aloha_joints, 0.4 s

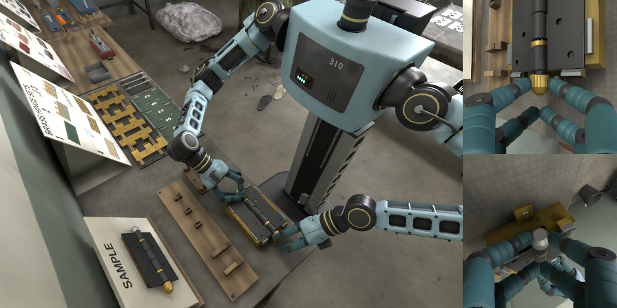R joints 43 25 -57 86 94 -80 -125, 398 23 879, -38 64 -67, -88 -1 48, 15, tips 19 -15 130, 19 15 130, -19 5 126, -19 -5 126. L joints 21 86 -64 138 -162 30 -103, 387 207 865, 57 -38 -73, -79 -1 -61, 16, tips 19 16 131, 19 -16 131, -19 -7 129, -19 7 128. Torso joints 715. Base. Camera 652 316 1565, -38 -49 -79, -79 61 1
[0.366, 1.502, -1.111, 2.400, -2.823, 0.526, -1.805, 0.14, 0.019, 0.016, 0.131, 0.019, -0.016, 0.131, -0.019, -0.007, 0.129, -0.019, 0.007, 0.128, 0.758, 0.431, -1.002, 1.506, 1.640, -1.402, -2.177, 0.13, 0.019, -0.015, 0.130, 0.019, 0.015, 0.130, -0.019, 0.005, 0.126, -0.019, -0.005, 0.126, 0.715, 0.000, 0.000, 0.000]

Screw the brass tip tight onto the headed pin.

[0.433, 1.481, -1.096, 2.378, -2.516, 0.594, -2.002, 0.02, 0.019, 0.015, 0.131, 0.019, -0.015, 0.131, -0.019, -0.007, 0.129, -0.019, 0.007, 0.128, 0.746, 0.456, -1.005, 1.564, 1.603, -1.369, -2.176, 0.00, 0.019, 0.006, 0.120, 0.017, -0.019, 0.109, -0.019, -0.015, 0.113, -0.019, 0.015, 0.113, 0.714, 0.000, 0.000, 0.000]
